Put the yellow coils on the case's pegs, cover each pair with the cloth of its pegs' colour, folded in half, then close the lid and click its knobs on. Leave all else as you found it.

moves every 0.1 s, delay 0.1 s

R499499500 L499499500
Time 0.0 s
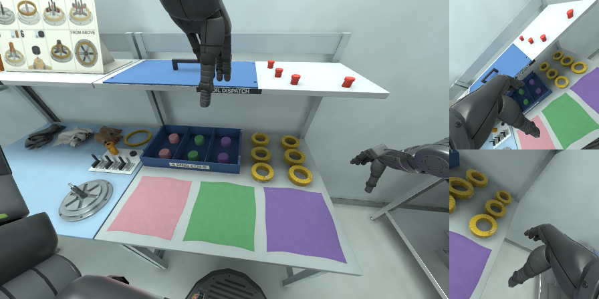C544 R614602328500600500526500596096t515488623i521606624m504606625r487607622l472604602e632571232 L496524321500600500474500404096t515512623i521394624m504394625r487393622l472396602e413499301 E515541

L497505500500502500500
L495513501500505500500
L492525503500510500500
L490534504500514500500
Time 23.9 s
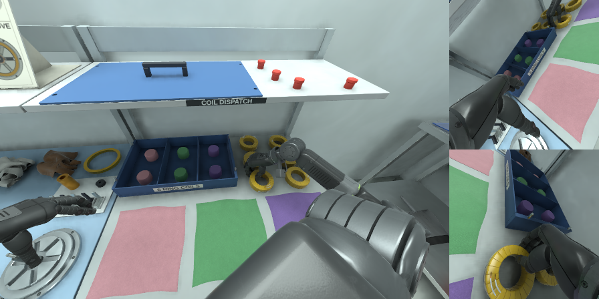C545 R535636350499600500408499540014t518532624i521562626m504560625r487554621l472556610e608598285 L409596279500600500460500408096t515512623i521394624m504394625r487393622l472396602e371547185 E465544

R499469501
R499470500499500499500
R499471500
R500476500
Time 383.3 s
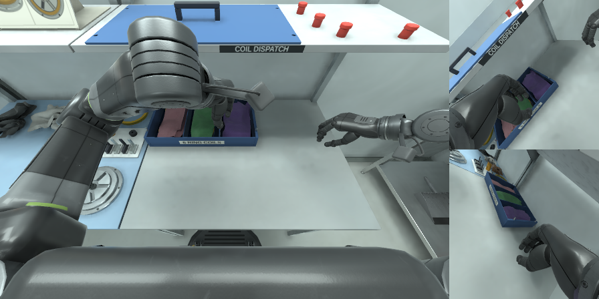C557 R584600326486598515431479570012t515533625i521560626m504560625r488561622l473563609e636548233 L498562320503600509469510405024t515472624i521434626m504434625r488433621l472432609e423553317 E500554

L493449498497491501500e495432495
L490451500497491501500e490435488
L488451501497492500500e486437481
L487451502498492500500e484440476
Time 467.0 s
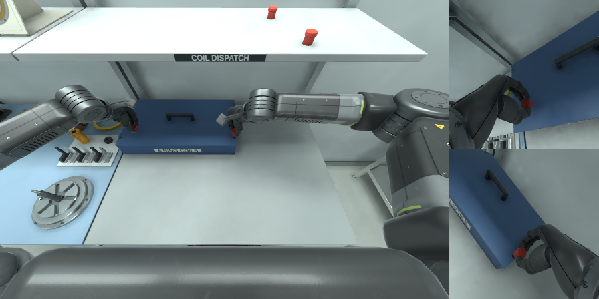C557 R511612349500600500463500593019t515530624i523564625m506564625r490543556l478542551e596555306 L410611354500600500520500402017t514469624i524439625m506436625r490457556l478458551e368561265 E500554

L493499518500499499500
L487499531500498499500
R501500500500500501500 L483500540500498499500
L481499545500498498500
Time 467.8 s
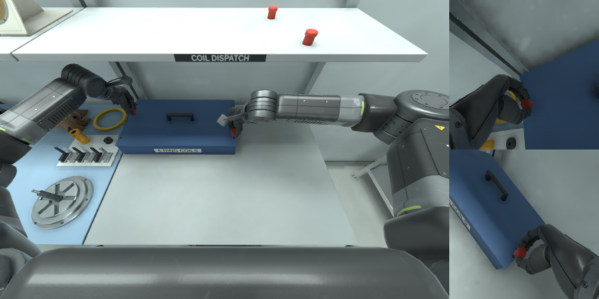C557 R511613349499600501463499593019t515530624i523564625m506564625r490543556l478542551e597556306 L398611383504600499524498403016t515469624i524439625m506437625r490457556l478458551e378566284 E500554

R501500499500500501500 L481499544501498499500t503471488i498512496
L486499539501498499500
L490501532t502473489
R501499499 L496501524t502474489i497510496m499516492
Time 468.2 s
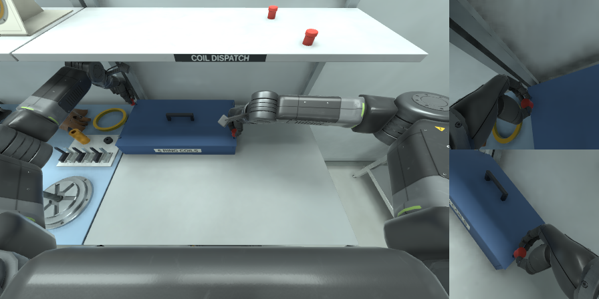C557 R511613349498600501463499593019t515530624i523564625m506564625r490543556l478542551e598556305 L392612398507600499526497404016t515469624i524440625m506436625r490457556l478458551e390566296 E500554

L498501516t502476491i498509497m499514494
L500500508t502478492i498508497
Lt500485495i499505498m500511495
Lt500486495m501510495
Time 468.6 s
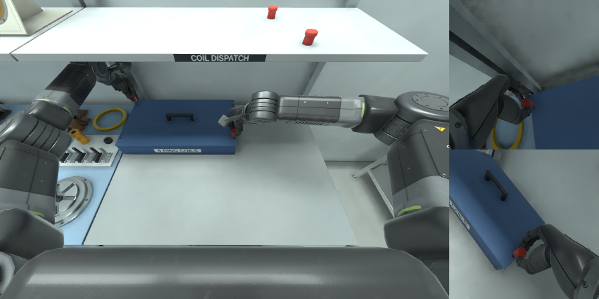C557 R511613349498600501463499593019t515530624i523564625m506564625r490543556l478542551e597556305 L391613403506600499526498404016t515469624i524439625m505436625r490457556l478458551e395565301 E500554

Lt500486496
Lt500483494i498506498m500511495
Lt501477492i498509497m499514494
Lt502475490
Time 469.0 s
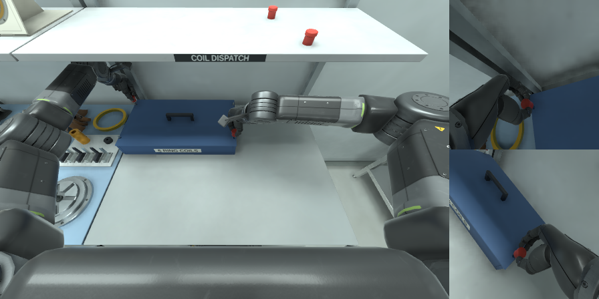C557 R511613349498600500463499593019t515530624i523564625m506564625r490543556l478542551e598556305 L391613403506600500526498404017t514470624i524439625m506436625r490457556l478458551e395565301 E500554

R501500499 L501499499t503473489i498510496m500515493
R501502498 L502501498502500500500m500516493
L502502498
Lt502474490i498511497
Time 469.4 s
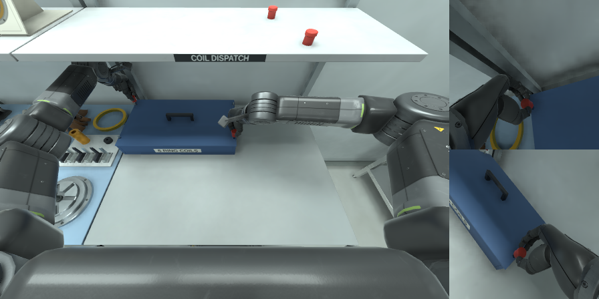C557 R511614349498600500463499593019t515530624i523564625m506564625r490543556l478542551e597557305 L391614403506600501526500404016t514469623i524439624m506436625r490457556l478458551e395566301 E500554

R501499499
Lt502476491i498510497m500516493
Lt502477491m500515493
L501499499t501480493i498508497m500514494
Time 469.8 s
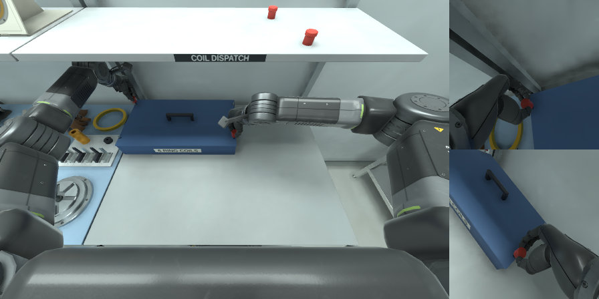C557 R511614349498600500463499593019t515530624i523564625m506564625r490543556l478542551e598557305 L391614403506600501526500404016t514469623i524439625m506436625r490457556l478458551e394566300 E500554

R501500499 Lt501481493m499513494
L501500498t501481494i499507498
R500502499 L501501499
R500502499 L501502499t501480493
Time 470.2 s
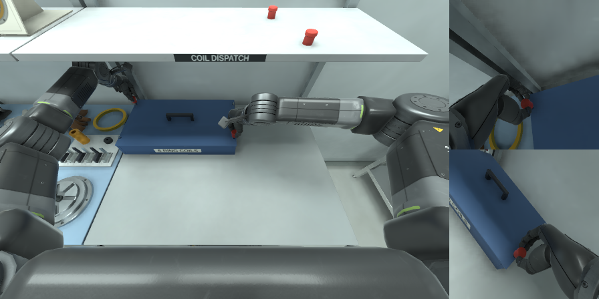C557 R511614349498600500463499593019t515530624i523564625m506564625r490543556l478542551e598557305 L391614403506600502526500404017t514469624i524439625m505436625r490457556l478458551e394567300 E500554

R501503499 L501503499
R501503500 L501503498
R501503499t500506499i500496499m499497499 L501502499
R501501499 L501501499t502479493i498508497
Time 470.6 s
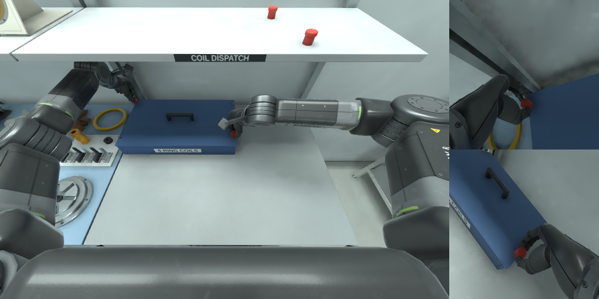C557 R511616349498600501463499593019t515530624i523564625m506564625r490543556l478542551e597558305 L391616403506600502526500404016t514469624i524439625m505436625r490457556l478458551e394567300 E500554

hold
hold
hold
Rt501511497i499493498m500495498r500500501 Lt501479492m501514494
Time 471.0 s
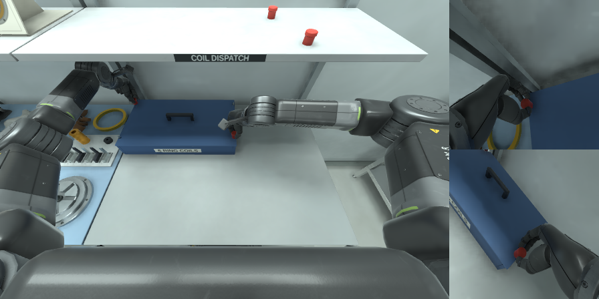C557 R511616349498600501463499593019t515530624i524564625m505563625r490543556l478542551e597558305 L391617403506600501526500404016t514469624i524439625m505436625r490457556l478458551e394567300 E500554

Rt503526490i498486495m500488495r500499502l501499501
R501500499t505540480i497479491m500481491
R501501499t506543477i496477490m500479490r499500500l500500501 L501499499t502478492m499513494
R501502499r500501499l500501500 L501501499
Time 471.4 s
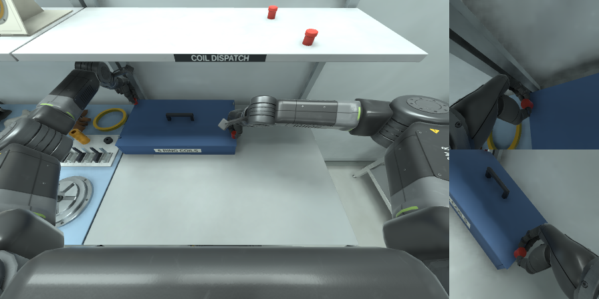C557 R511616349498600501463499593016t515532624i525562625m508562624r490542558l479541552e597558305 L391617403506600501526500404017t514469624i524439625m507436625r490457556l478458551e394567300 E500554

R500503499m497478489l500501499 L501503499
R500504498t507540479i496480492m494480490r500501499 L501503499
R501503498t507536483i497482493m497482491 L501502499
R501502499t506532486i499483494m501487494 L501502499t503475491i498509497m500515494
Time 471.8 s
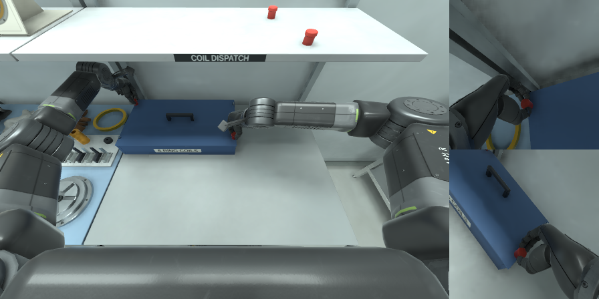C557 R511618349498600501463499593016t515531624i523563625m508562624r490543556l478542551e597559305 L391618403506600502526500404017t514469624i524439625m506436625r490457556l478458551e395568300 E500554

Rt504529488i499484494r500500499 Lt503471488i498511496m499516493
Rt504527490i498486495m498488495 L501502499t504468486i498513495m499518492
Rt504525491i497487496m499489496 Lt504467485m499519491
Rt504523492i497488496m499490496
